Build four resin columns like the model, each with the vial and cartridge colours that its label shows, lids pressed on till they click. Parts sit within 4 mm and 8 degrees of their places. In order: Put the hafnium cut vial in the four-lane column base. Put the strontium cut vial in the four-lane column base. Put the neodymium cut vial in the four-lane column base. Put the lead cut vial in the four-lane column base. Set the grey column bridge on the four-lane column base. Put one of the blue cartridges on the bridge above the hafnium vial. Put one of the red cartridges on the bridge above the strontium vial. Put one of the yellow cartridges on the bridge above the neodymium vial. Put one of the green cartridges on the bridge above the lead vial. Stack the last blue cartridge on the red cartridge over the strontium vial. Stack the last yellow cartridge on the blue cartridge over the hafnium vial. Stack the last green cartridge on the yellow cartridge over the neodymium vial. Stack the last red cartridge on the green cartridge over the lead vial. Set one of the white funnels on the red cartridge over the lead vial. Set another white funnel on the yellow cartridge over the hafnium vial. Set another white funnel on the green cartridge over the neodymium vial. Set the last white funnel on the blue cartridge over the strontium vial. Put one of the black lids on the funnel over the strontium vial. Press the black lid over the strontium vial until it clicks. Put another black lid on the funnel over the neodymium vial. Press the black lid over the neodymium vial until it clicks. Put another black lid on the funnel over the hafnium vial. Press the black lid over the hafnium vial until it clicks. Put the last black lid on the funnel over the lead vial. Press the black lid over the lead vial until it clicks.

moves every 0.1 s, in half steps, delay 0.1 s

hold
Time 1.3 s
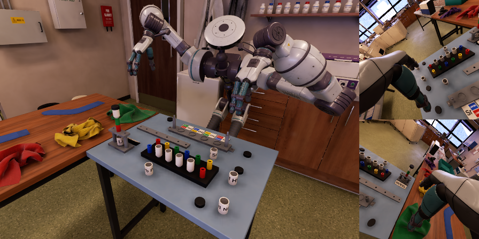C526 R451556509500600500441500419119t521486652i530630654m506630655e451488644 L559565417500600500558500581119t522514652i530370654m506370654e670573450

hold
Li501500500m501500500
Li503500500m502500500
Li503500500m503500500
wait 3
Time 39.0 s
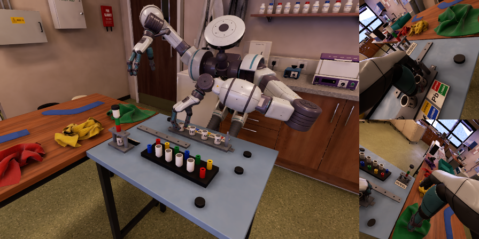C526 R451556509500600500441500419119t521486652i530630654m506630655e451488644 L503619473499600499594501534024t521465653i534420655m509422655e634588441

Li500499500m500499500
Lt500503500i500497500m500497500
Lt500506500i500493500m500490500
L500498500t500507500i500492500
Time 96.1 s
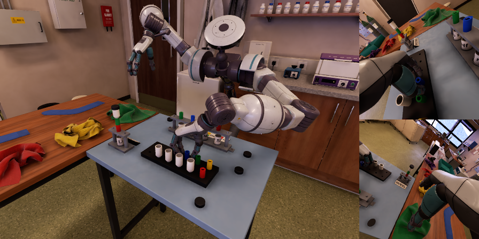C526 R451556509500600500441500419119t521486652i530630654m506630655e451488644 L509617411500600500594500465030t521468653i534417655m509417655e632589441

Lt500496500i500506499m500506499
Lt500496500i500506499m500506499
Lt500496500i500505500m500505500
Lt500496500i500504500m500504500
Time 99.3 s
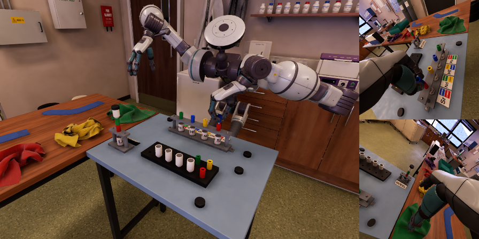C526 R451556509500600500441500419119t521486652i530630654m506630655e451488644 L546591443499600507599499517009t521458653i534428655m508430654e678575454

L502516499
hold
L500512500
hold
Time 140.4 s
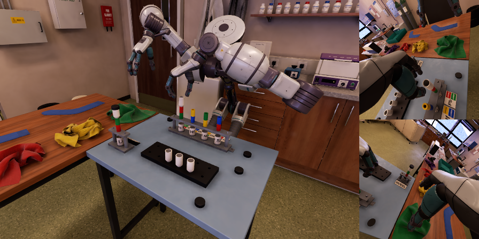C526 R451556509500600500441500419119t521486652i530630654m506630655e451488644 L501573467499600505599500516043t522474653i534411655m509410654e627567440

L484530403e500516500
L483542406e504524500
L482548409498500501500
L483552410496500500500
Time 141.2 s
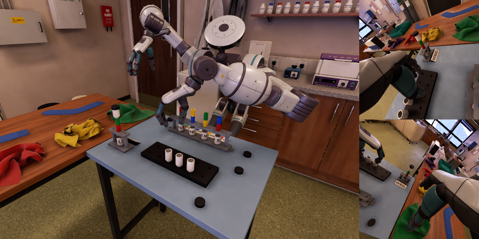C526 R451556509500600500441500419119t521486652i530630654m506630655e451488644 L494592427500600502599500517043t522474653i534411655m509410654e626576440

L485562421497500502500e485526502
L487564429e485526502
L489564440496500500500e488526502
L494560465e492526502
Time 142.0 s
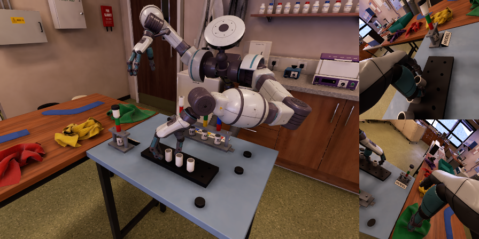C526 R451556509500600500441500419119t521486652i530630654m506630655e451488644 L490615407500600500599500517043t522474653i534411655m509410654e622585440

hold
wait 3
L499502498t500496500i500504500m500503500
L499504498500498500500t500495500i500506500m500505500
Lt500495500i500506500
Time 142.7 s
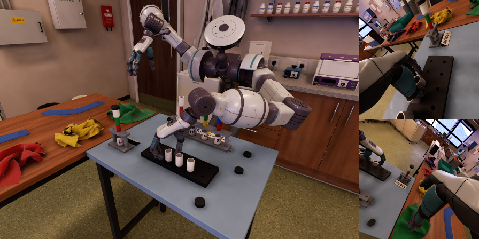C526 R451556509500600500441500419119t521486652i530630654m506630655e451488644 L490615407500600500599500517042t522473653i534411655m509410654e622586440

L500502500t500496500i500506500m500505500
Lt500496500i500506500m500505500
Lt500496500i500506500m500505500
Lt500496500i500506500m500505500
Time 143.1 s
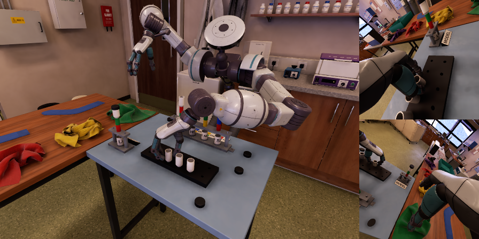C526 R451556509500600500441500419119t521486652i530630654m506630655e451488644 L490616407500600500598500517028t522467653i534420655m509417654e622586440

Lt499496500i500506500m500505500
Lt500501500i500501500m500505500
L500498500t500501500m500505500
L500486500m500505500
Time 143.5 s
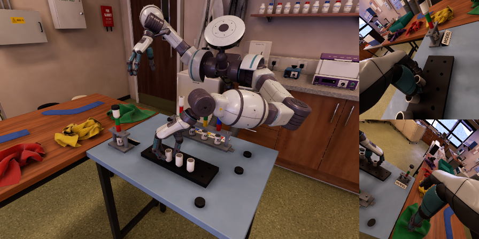C526 R451556509500600500441500419119t521486652i530630654m506630655e451488644 L490616407500600500598500517021t521465654i534424655m509423655e622586440

L501472502t500493499i499505499m500501499
L503454510t501485497i499508498m500503498
L510444522t501479495i498511497m500506497
L522438547t501485496i499508497m500505497
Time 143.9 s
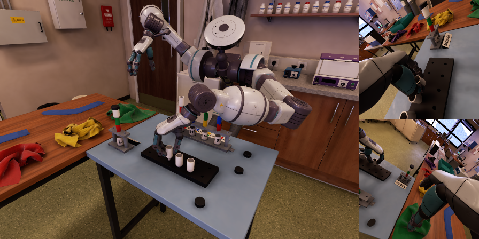C526 R451556509500600500441500419119t521486652i530630654m506630655e451488644 L490610407500600500598500517019t521465654i534425655m509425654e622584440

L535440572502500499500e541472499
L540440583t502486496e544472500
L542442586t502484495i498509497m499507497e542476501
L542446586503502501500t503482495i498510497m499508497e540478502
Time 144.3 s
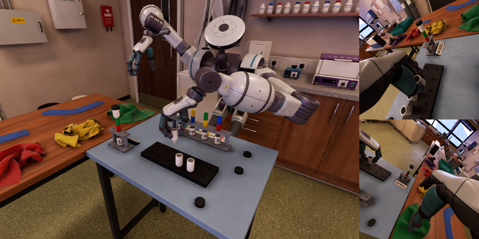C526 R451556509500600500441500419119t521486652i530630654m506630655e451488644 L497597421500600500598500518018t521463653i534426655m509425654e629578440

L542448586504502500500t503481495i498511497e539478503
L541450587e532478503
L543452588e530476504
L542456589e530478504
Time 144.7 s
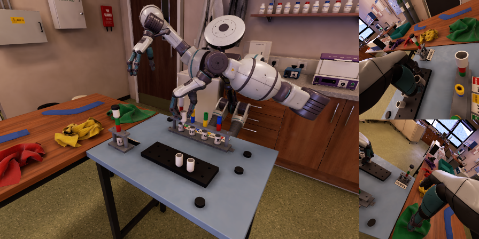C526 R451556509500600500441500419119t521486652i530630654m506630655e451488644 L506585440499600501599501517017t521463653i535426655m508425654e638573441

L541458585e525478504
L536470574503500498500e520486502
L528482558e515488503
L516496537
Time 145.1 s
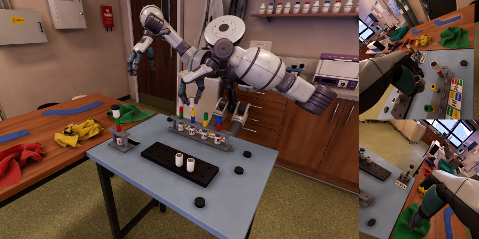C526 R451556509500600500441500419119t521486652i530630654m506630655e451488644 L515577458499600501599501517017t521463653i535426655m508425654e643569442

L508504518
L504506507t502485496i498510497m500506498
Lt502487497i498509497m500505498
L500500500503500501500
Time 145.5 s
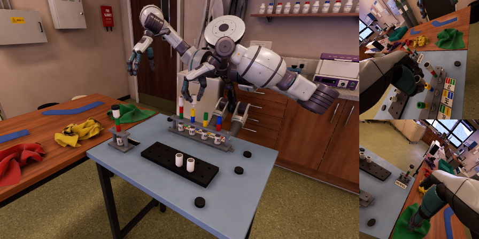C526 R451556509500600500441500419119t521486652i530630654m506630655e451488644 L517577463500600502599500517017t521463653i535426655m508425654e645568442

hold
Li498508497
hold
hold
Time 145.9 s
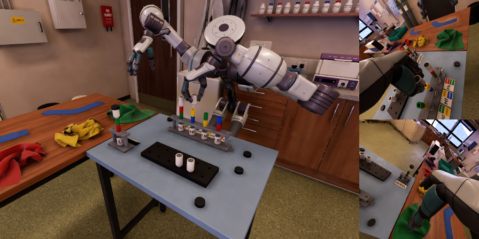C526 R451556509500600500441500419119t521486652i530630654m506630655e451488644 L517577464499600503599500517018t521464653i534426655m509425654e645569442

L497508499503500501500
L497516499506500503500
L499520498
L501522497
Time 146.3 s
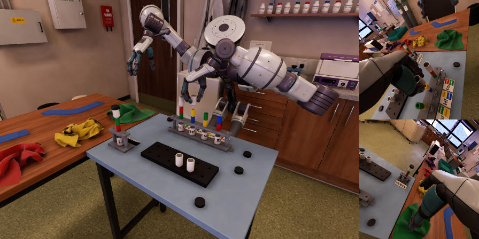C526 R451556509500600500441500419119t521486652i530630654m506630655e451488644 L517579464498600506599501517018t521464653i534426655m509425654e646571442

L502522499
L501520502
L500512500
hold
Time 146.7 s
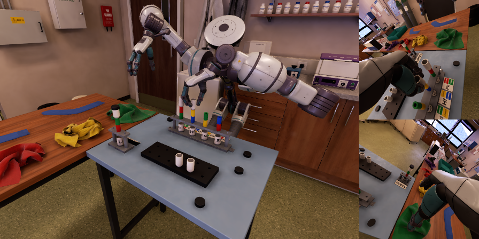C526 R451556509500600500441500419119t521486652i530630654m506630655e451488644 L517583463498600506599501517018t521464653i534426655m509425654e647573442

Lt503485496i498509497
Lt503483495i498510497m500506498
Lt502486496i498508497m500505498
Lt500496499i500503499m500502499
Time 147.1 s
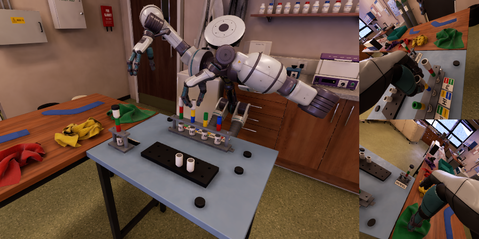C526 R451556509500600500441500419119t521486652i530630654m506630655e451488644 L517583463498600506599501517018t521463653i534426655m509425654e647573442

L500500500t500501500i501500500m499500500
Lt500501500i500499500m500499500
Lt500501500m500499500
Li499499500m500499500
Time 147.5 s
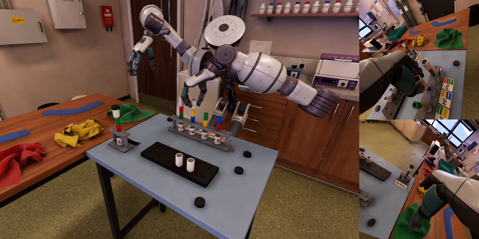C526 R451556509500600500441500419119t521486652i530630654m506630655e451488644 L517583463498600506599501517021t521465653i534424655m508424654e647573442

Lt500503500i500497500m500497500
Lt500506500i500491500m500492500
Lt500508500i500488499m500489500
L500490500t501507500i500490500m500490501
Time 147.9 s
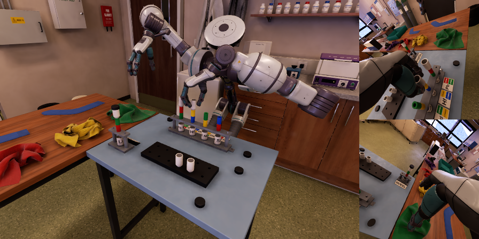C526 R451556509500600500441500419119t521486652i530630654m506630655e451488644 L517583463498600506599501517028t521468653i534420655m509420654e647573442

L499476498t501503500
L497458495
L495448487e489470497
L490458458
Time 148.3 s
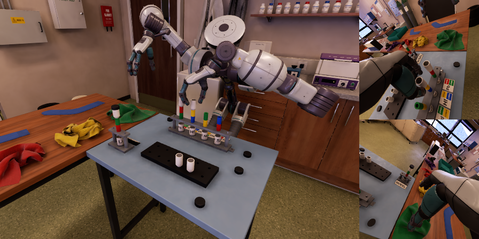C526 R451556509500600500441500419119t521486652i530630654m506630655e451488644 L517578463498600506599501517044t521474653i534410655m509410655e646571442

L483480429497500499500
L477508412
L475526404497500499500
L475536404
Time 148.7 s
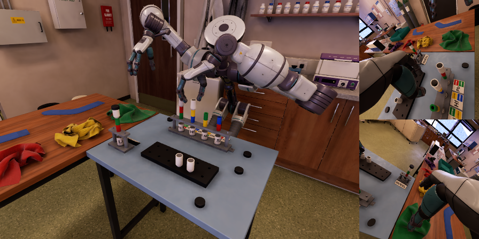C526 R451556509500600500441500419119t521486652i530630654m506630655e451488644 L513573450498600505599501517044t521474653i534410655m509410655e642569441

L476542410496500500500e487514498
L477548412
L480550412496500500500
L478558413
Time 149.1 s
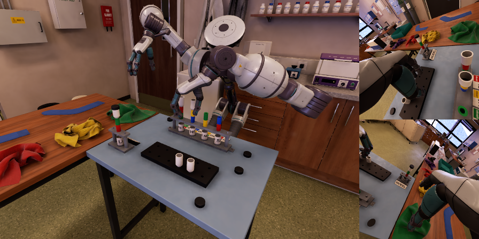C526 R451556509500600500441500419119t521486652i530630654m506630655e451488644 L508582429499600504599501517044t521474653i534410655m509410655e638573441

L478564418496498500500
L480566421495498499500e478520499
L482570428e477522500
L483572438e479526500
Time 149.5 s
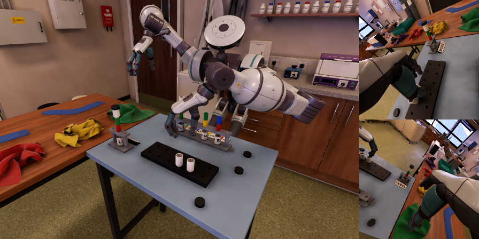C526 R451556509500600500441500419119t521486652i530630654m506630655e451488644 L504595411500600502599500517044t521474653i534410655m509410655e633578440

L487576450e488530502
L492568470e495528503
L498552488e504520502
L501532497e505514501
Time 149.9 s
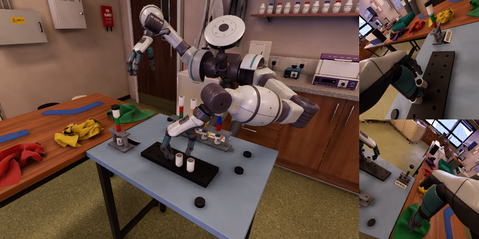C526 R451556509500600500441500419119t521486652i530630654m506630655e451488644 L501611400500600502599500517044t521474653i534410655m509410655e629584441

L500514500
L498504501498500501500
hold
hold
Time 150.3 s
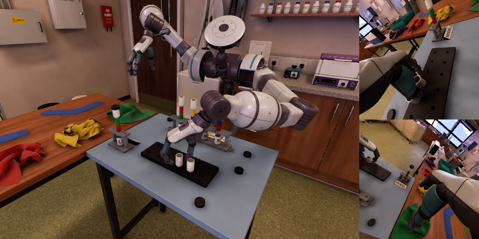C526 R451556509500600500441500419119t521486652i530630654m506630655e451488644 L501615399500600501598500517044t521474653i534410655m509410655e630586441

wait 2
L500502500t500495500i500505500m501504500
L500506500499502498500t500493500i500506500m501506500
Li500506500m500506500
L500502500500500500500t500495500i500506500m500506500
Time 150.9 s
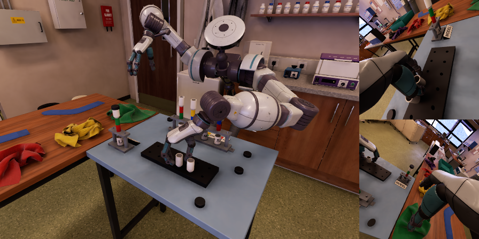C526 R451556509500600500441500419119t521486652i530630654m506630655e451488644 L501616399500600500599500516034t522469653i534415655m509415655e630586441

Lt500496500i500506500m500506500
Lt500496500i500507500m500506500
Lt500496500i500507500m500506500
L500498500t500495500i500507500m500506500
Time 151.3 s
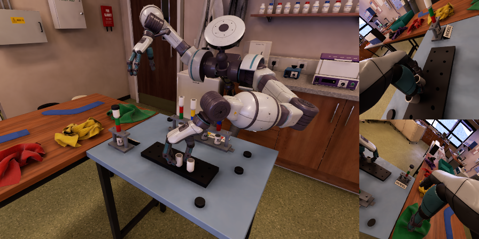C526 R451556509500600500441500419119t521486652i530630654m506630655e451488644 L501616399500600500599500517022t522465653i534423655m509422655e630586441

L500486500t500499499i499503499m500501499
L501472502t500491498i499504498m500503498
L505454509t501484495i498507497m499506496
L512442521t502479494i498509497m499508496
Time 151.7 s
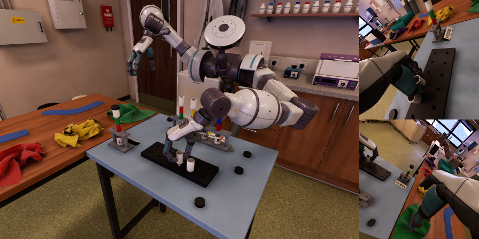C526 R451556509500600500441500419119t521486652i530630654m506630655e451488644 L501612400500600500599500517019t521464653i534425655m509424654e629585441

L526436545m499508497
L539440568i498510497m500509497e548474503
L546442577502500499500e556472505
L547442582503500501500e554476506
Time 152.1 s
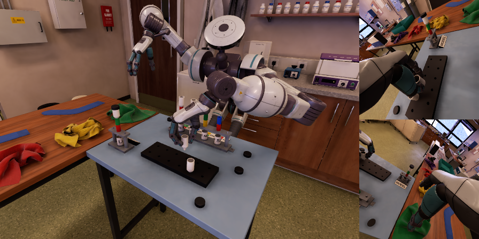C526 R451556509500600500441500419119t521486652i530630654m506630655e451488644 L507599411500600500599500517018t521463653i534425655m509424654e636580441

L548446583504500500500e548480507
L548448583e546480508
L548448583e544478509
L548452583e540480509
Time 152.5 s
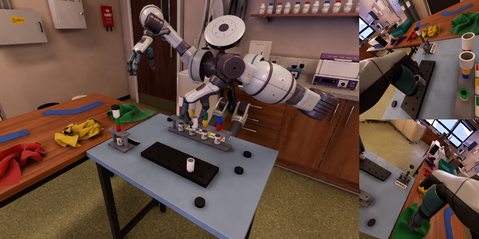C526 R451556509500600500441500419119t521486652i530630654m506630655e451488644 L518587429499600501599500517018t521463653i534425655m509424654e647575442

L548452583504500500500e543480510
L546458580e538478510
L540470569
L532482556
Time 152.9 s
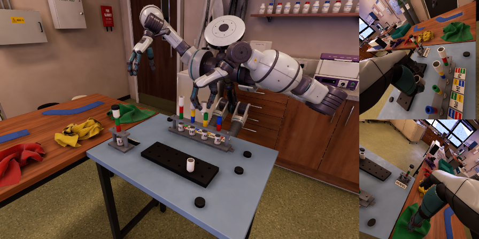C526 R451556509500600500441500419119t521486652i530630654m506630655e451488644 L528577447499600502599501517018t521463653i534425655m509424654e656571445

L521496536
L510504517
L503506505
hold
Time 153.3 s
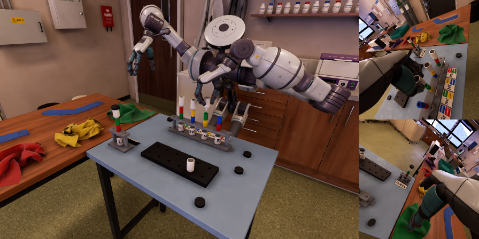C526 R451556509500600500441500419119t521486652i530630654m506630655e451488644 L532577454499600502599500517018t521463653i534425655m509424654e661570446

L500500500502500499500
hold
hold
L500508500502500503500
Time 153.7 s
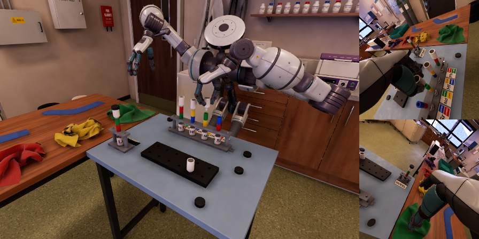C526 R451556509500600500441500419119t521486652i530630654m506630655e451488644 L532577454500600503599500517018t521463653i534425655m509424654e660570446

L500516500501500506500
L500520500
L500522500
L500522500
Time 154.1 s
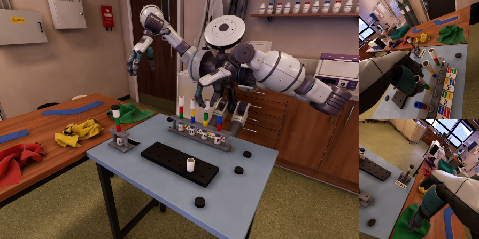C526 R451556509500600500441500419119t521486652i530630654m506630655e451488644 L531580454497600503599502517018t521463653i534425655m509424654e663572447

L500520500
L500514500
hold
hold
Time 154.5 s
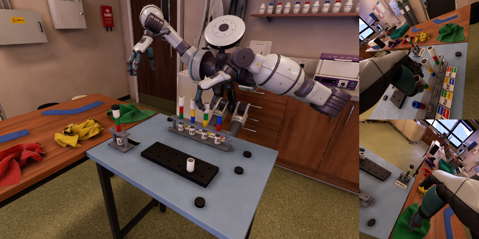C526 R451556509500600500441500419119t521486652i530630654m506630655e451488644 L531583454497600503599502517018t521463653i534425655m509424654e664574447

hold
L500502500t502486496i499508497m499507497
L500500500t501495499i500503499m500502499
Lt500501500i500499500m500499500
hold
Li499499500m500499500
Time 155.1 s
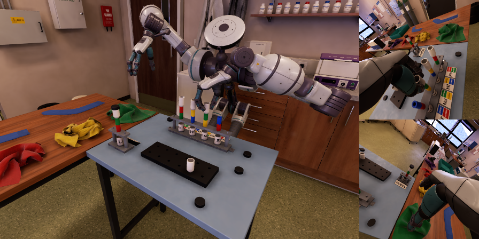C526 R451556509500600500441500419119t521486652i530630654m506630655e451488644 L531583454497600503599502517021t521464653i534424655m509423655e663574447

Lt500501500i500499500m500499500
Lt500503500i500497500m500497500
L499498498t500507500i500491500m500492500
L499486498t500509500i500489500m500489500
L499470498t500508500i500491500m500491500
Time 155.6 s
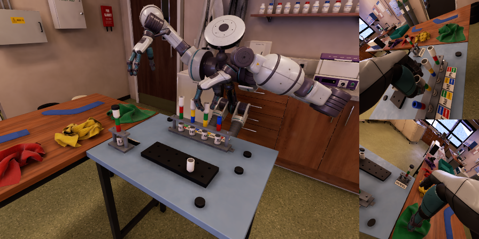C526 R451556509500600500441500419119t521486652i530630654m506630655e451488644 L531583454497600504599502517032t521470653i534417655m509417655e663574447

L497454490t500503500e485478495
L492444477e474472492
L483450454e466478489
L476470431499500498500e461490488
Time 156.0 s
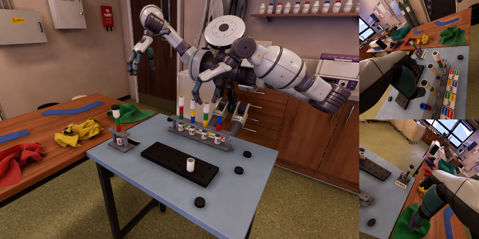C526 R451556509500600500441500419119t521486652i530630654m506630655e451488644 L530572450497600503599502517044t521474653i534410655m509410655e660570446

L472500415e466504489
L471526408497500499500e467510491
L472542410e473516493
L472550415497500499500e475520493
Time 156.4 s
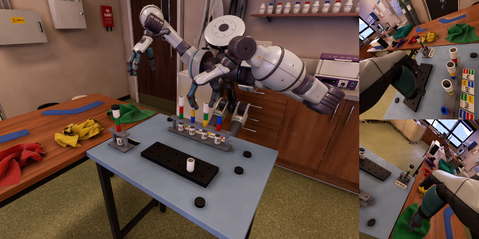C526 R451556509500600500441500419119t521486652i530630654m506630655e451488644 L524573432498600503599501517044t521474653i534410655m509410655e652570444

L473558416e474526494
L474562418496500500500e474522494
L474568423
L475572424497498499500
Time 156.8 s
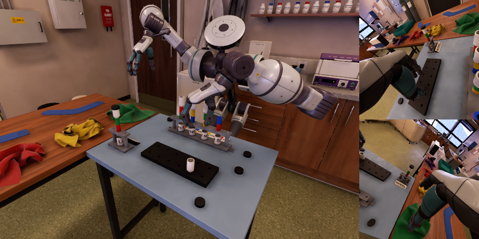C526 R451556509500600500441500419119t521486652i530630654m506630655e451488644 L518586414499600502599501516044t521474653i534410655m509410655e646574442

L476570426497498499500
L479574431
L481574439496500500500
L483572450e479524500
